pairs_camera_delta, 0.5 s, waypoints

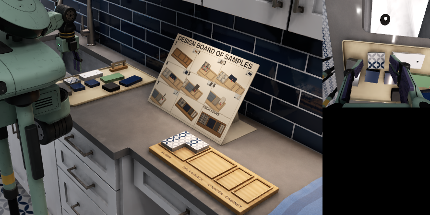R -401 -168 1826, -3 89 46, 71 -30 63, 67. Base. Camera 1681, 3 -89 -46

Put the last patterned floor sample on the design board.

position x=-1 y=+30 z=+16 rotation rx=+0.0 ry=+0.2 rz=+0.1 grip=-2 | base forward=+0 left=+0 turn_left=+0.0
